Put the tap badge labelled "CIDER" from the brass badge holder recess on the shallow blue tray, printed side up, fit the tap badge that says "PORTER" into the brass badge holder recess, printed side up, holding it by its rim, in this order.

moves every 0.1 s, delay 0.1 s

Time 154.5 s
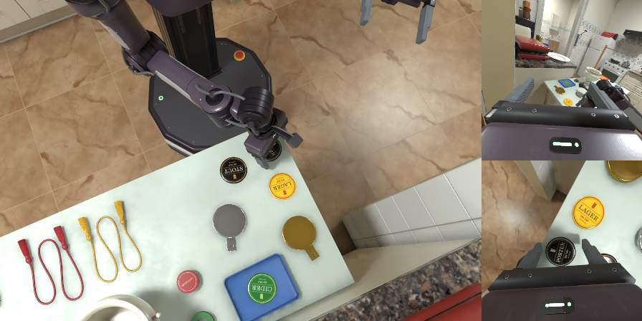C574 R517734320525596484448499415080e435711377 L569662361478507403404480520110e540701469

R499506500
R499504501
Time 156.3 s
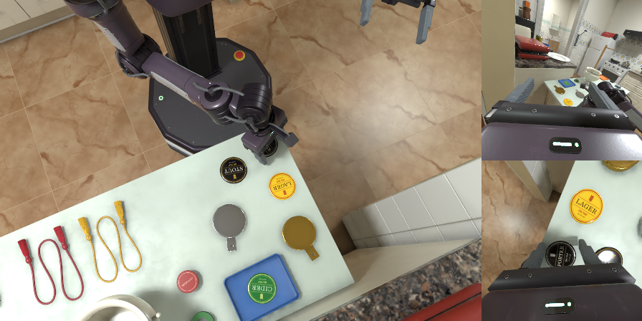C574 R514733323523596481435500424081e429712376 L569662361478507403404480520110e540701469

R494505505500507500500
R497509502
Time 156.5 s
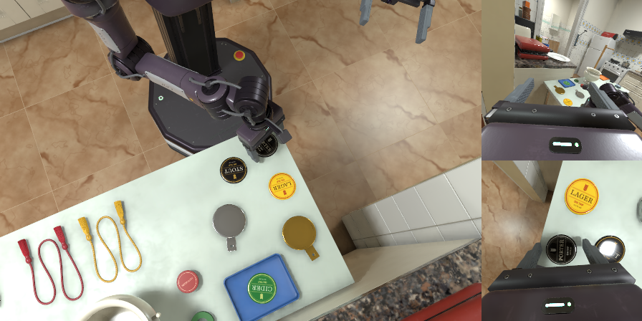C574 R512733325521595479430500429082e426712374 L568662361478507403404480520110e540701469

R498508501500501500500
R499505501
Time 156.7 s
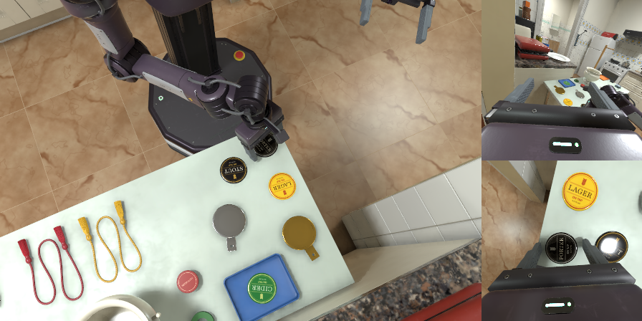C574 R512736325521596479429500430082e424712374 L569662361478507403404480520110e540701469

R499503500
hold
